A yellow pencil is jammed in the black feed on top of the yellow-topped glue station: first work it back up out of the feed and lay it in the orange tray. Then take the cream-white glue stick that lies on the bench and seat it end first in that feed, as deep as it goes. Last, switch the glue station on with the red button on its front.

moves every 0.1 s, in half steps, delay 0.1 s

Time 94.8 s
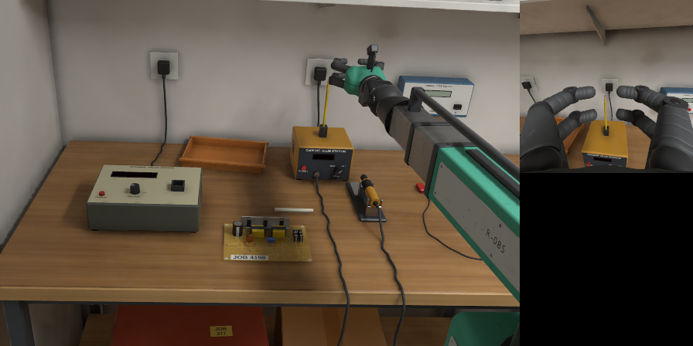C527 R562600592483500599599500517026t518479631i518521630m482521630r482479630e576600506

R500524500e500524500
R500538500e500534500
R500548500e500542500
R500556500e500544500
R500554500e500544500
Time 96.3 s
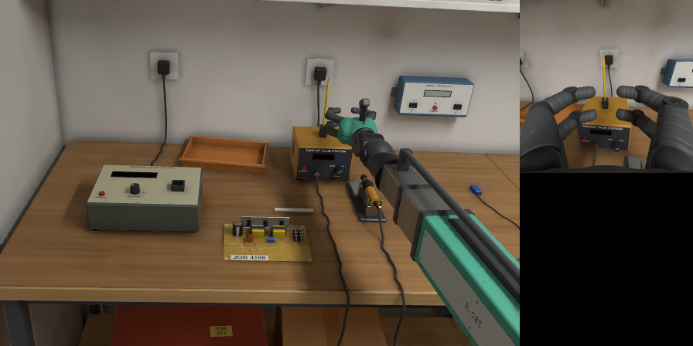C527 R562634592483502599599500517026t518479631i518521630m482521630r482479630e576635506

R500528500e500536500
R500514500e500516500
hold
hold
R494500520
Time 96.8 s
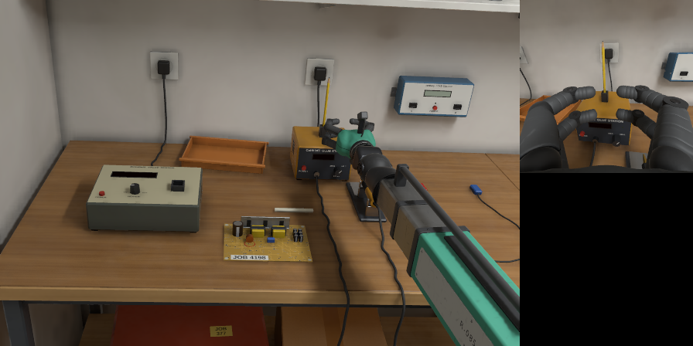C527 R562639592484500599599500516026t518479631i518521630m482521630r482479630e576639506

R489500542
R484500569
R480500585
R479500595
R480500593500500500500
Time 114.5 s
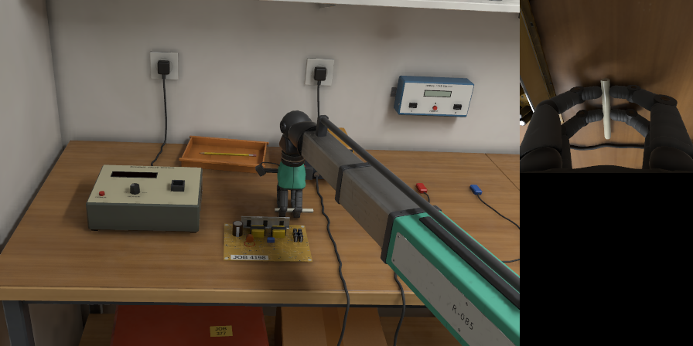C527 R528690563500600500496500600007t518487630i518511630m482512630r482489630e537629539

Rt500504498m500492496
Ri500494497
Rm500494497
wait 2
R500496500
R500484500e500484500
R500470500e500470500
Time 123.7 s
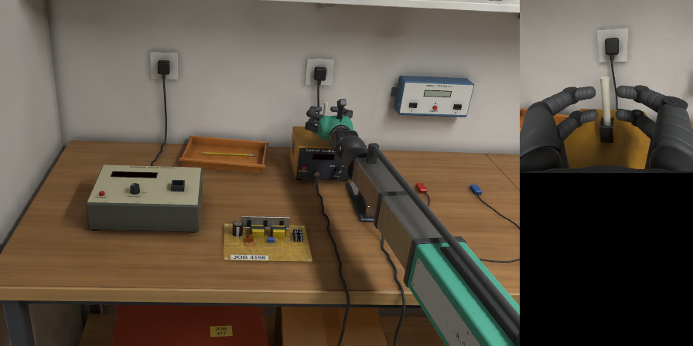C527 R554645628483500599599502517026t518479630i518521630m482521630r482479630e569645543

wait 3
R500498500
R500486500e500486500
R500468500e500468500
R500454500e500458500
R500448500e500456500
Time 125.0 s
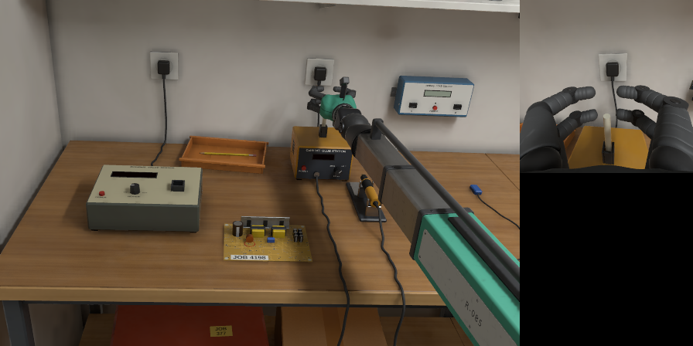C527 R554630628483500599599502517026t518479630i518521630m482521630r482479630e569630543

hold
hold
R501510483494500499500
R503524463489500497500
R498540444480500498500
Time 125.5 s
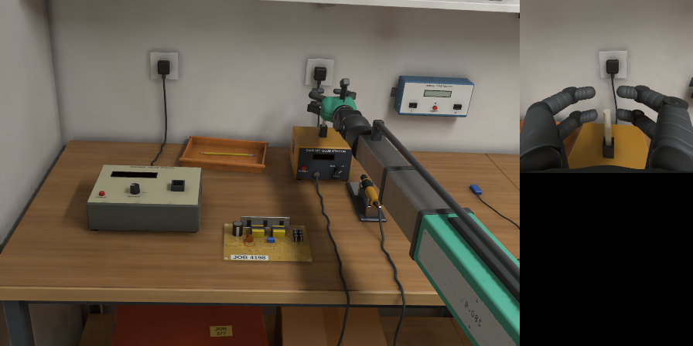C527 R555633624483504598598502517026t518479630i518521630m482521630r482479630e569630539

R490554435473498498500
R485564434467498497500
R482568438465500496500
R478572443464500494500
R476574447462502495500
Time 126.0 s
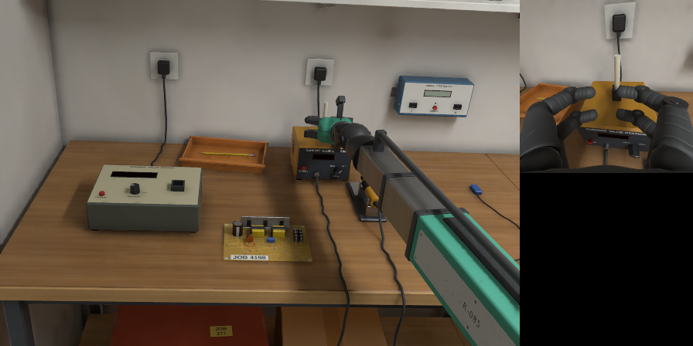C527 R550651606483533593598504517026t518479630i518521630m482521630r482479630e566630525

R477576451459504495500
R478574453458504493500
R476572454460506492500
R477566460460508492500
R483552468467508492500
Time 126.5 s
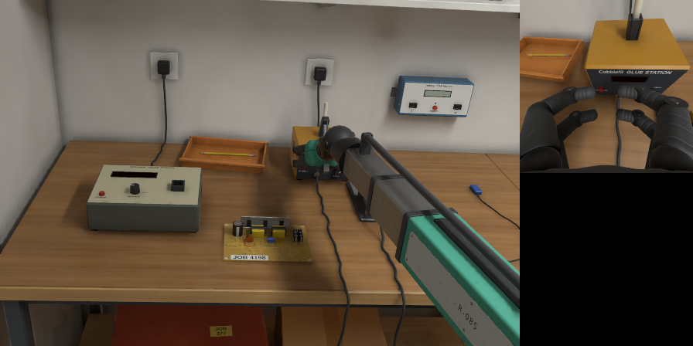C527 R544671593490566575599503510026t518479630i518521630m482521630r482479630e557630523

R486538478474508493500
R493526485482506494500
R495516492489504497500
R497508495494502499500
R497504499497500499500
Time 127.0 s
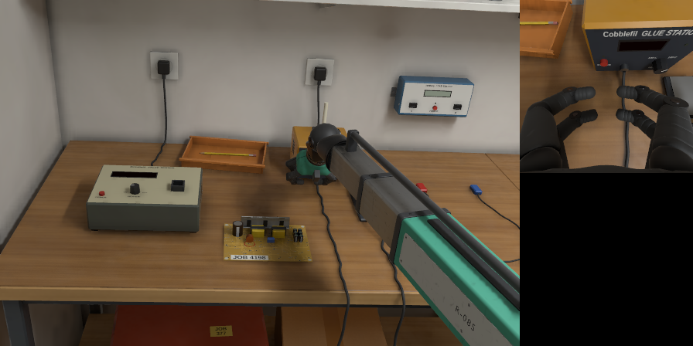C527 R542677589497576565600500505026t518479630i518521630m482521630r482479630e552630525

hold
R500500500
Rt500500501i500500501m500500501r500500501
Rt500511503i500498505m500498505r500502505
Rt500526510i500498516m500495516r500506516
Rt500542508i500494522m500491522r500509522
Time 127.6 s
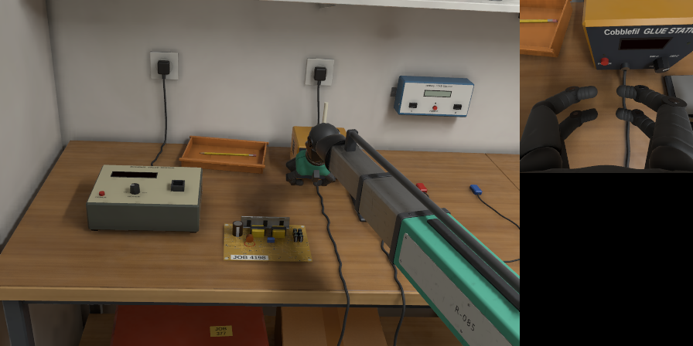C527 R542677589497577564600500505015t518490636i518521638m482520638r482480638e552630525

Rt500549496i500488517m500494518r500506518
Ri500488508m500490508r500509508
Rt500522489
Rt500514490i500487500m500495500r500505500
Rt498507494i500481496m500496496r500504496
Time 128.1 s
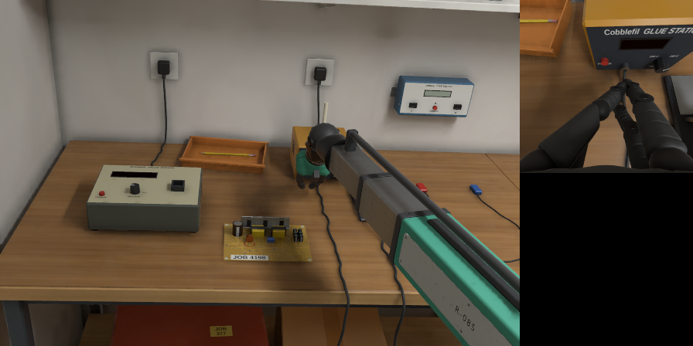C527 R542677589497577564600500505000t519524643i518533658m482511656r482489656e552630525

Rt492497498i500474484m500494485r500506485
Rt486484501i500477465m500497467r500502467
Rt485480501i500485459m500501460r500499460
Rt491484502i500490466m500504468r500496468
Rt495489501i500502484m500505483r500499483
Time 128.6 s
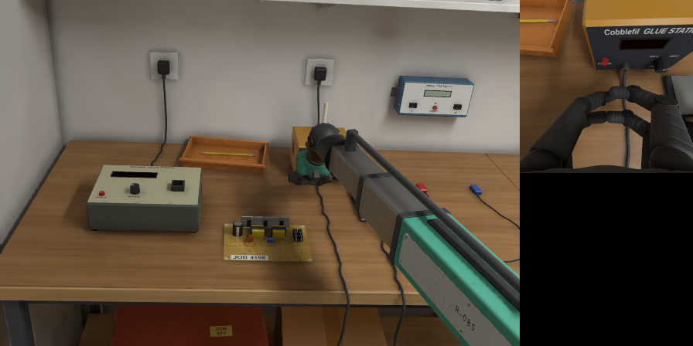C527 R542677589497577564600500505000t502503645i518511618m482508615r482492615e552630525

Rt498495501r500498497
Rt499499500i500501496m500502498r500497498
R499500503t500500501i500499496
R500500514t500501500i500499496
R500500526
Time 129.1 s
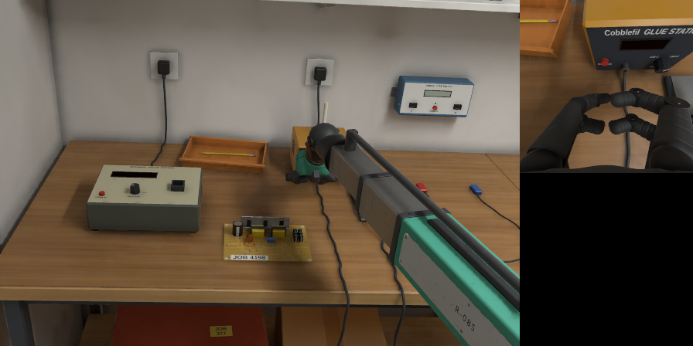C527 R542677590497577564600500505000t500499646i518512610m482511608r482489608e551630527

R498500534
R497500537t500500501i500499499
R499500536t500500501
R499500529
R499500522
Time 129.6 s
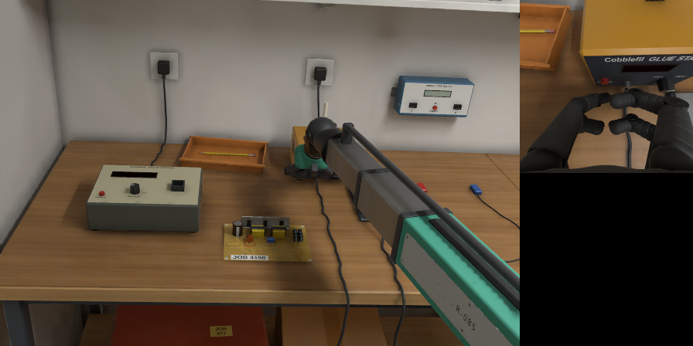C527 R542678599497577564600500505000t500500647i518511608m482511608r482489608e551630536

R499500517
R500500514
R498500513
R501500509
R501500502
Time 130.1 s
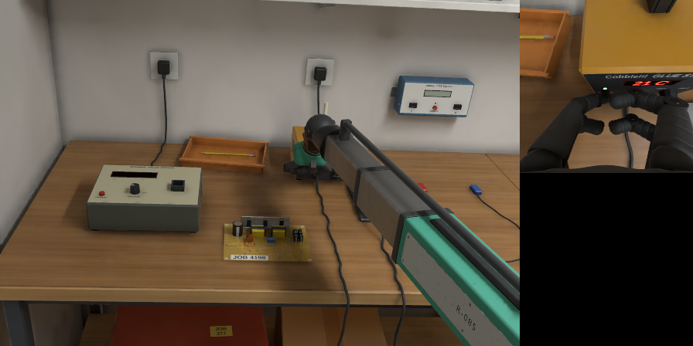C527 R541678603497577564600500505000t500500647i518511608m482511608r482489608e550630539

R502500492
R501500478
R502500461
R502500450
R503500448
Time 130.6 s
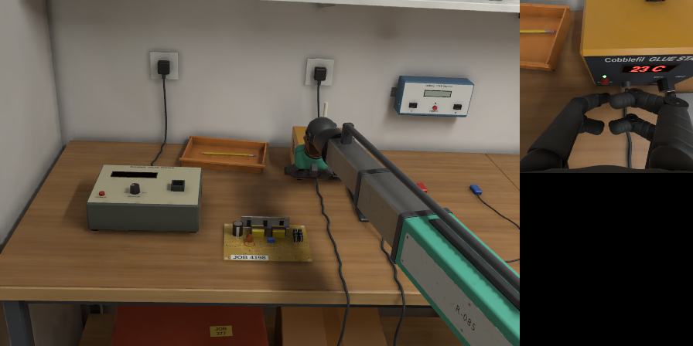C527 R542677595497577564600500505000t500500647i518511608m482511608r482489608e551630531

R502500454
R501500464
R501500476
R502500487
hold
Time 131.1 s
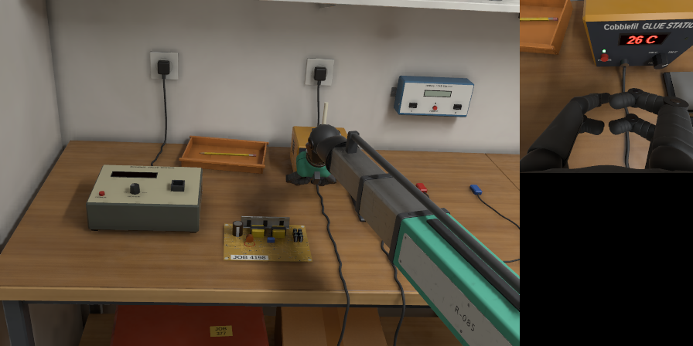C527 R542677586497576564600500505000t500500647i518511608m482511608r482489608e552630523

hold
hold
R500496500
R500486500e498486501
R500472500e498470501
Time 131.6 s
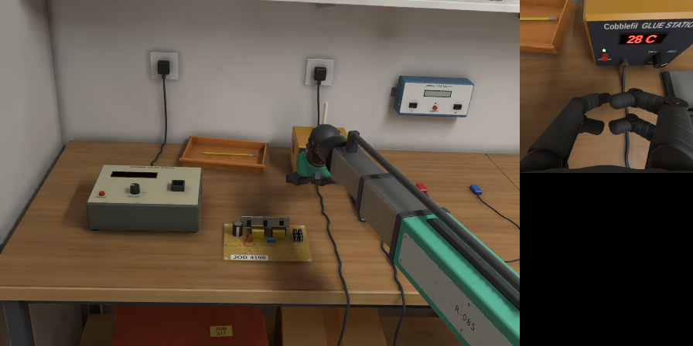C527 R542676586497577564600500505000t500500647i518511608m482511608r482489608e552629523

R500456500e499462498
R500446500e501456494
R500444500e501456494
R500448500e501456497
R500450500e500458500
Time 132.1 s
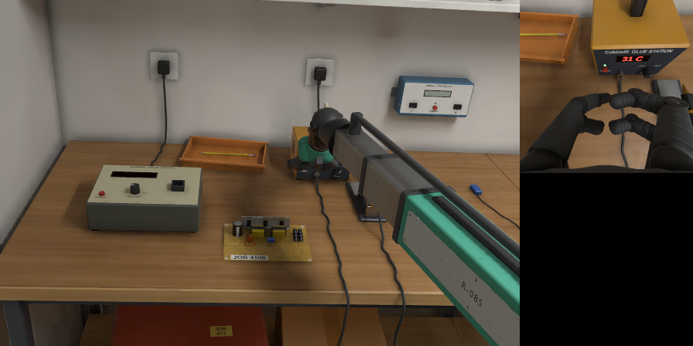C527 R542663586497575566600500505000t500500647i518511608m482511608r482489608e552617522

R500450500e499458498
R500450500e500458500
R500452500e500458500
R500458500e499458506
R500472500e499468506
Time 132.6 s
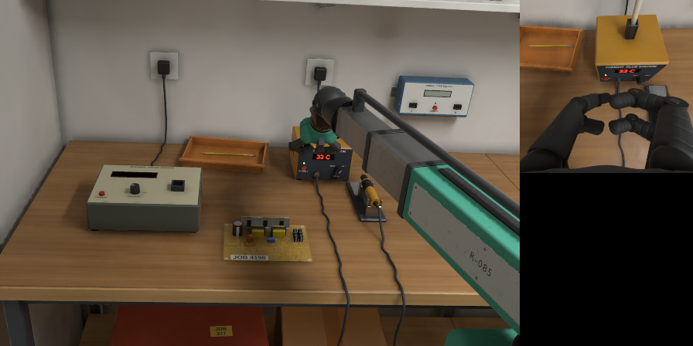C527 R542651586497576565600500505000t500500647i518511608m482511608r482489608e552605522

hold
hold
hold
Rt501494502i500501506m500502506r500499506
Rt505473506i500513525m500513525r500487525
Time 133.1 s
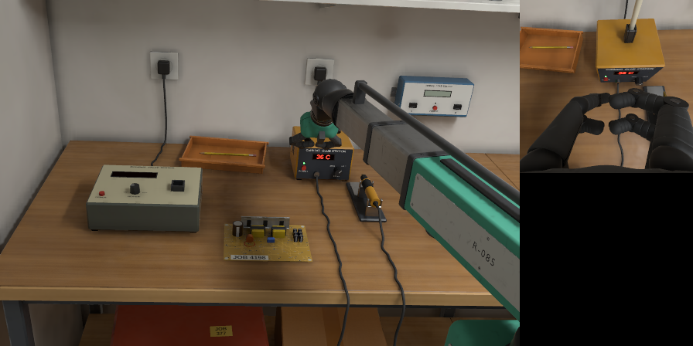C527 R542650586497577564600500505000t501498647i518511610m482511610r482488610e552603523

Rt510451506i500539538m500539538r500462538
Rt514442499i500556529m500555529r500445529
Rt512455494i500548512m500548512r500452512
Rt507474493
Rt504489496
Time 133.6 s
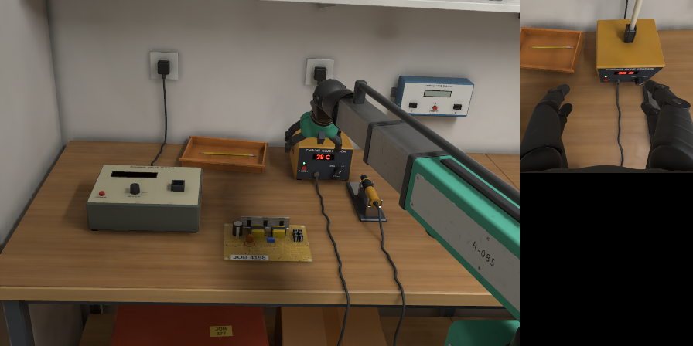C527 R542650586497577564600500505125t517430648i518571647m482571647r482428647e552603523

Ri500503499m500503499
Ri500501500m500501500
hold
hold
hold
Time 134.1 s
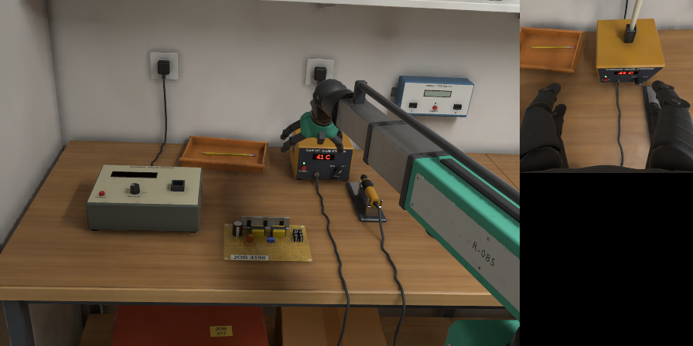C527 R542650586497577564600500505126t519426646i518574647m482574647r482426647e552603523

hold
hold
hold
hold
hold
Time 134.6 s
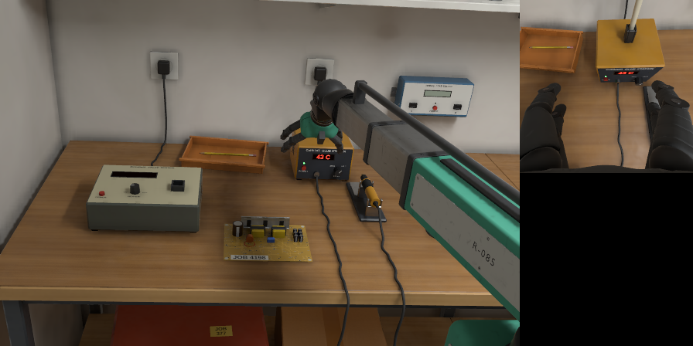C527 R542650586497577564600500505126t519426646i518574647m482574647r482426647e552603523

hold
hold
hold
hold
hold
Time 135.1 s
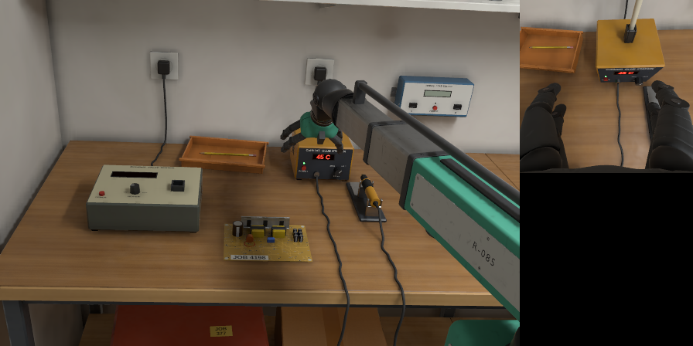C527 R542650586497577564600500505126t519426646i518574647m482574647r482426647e552603523

done
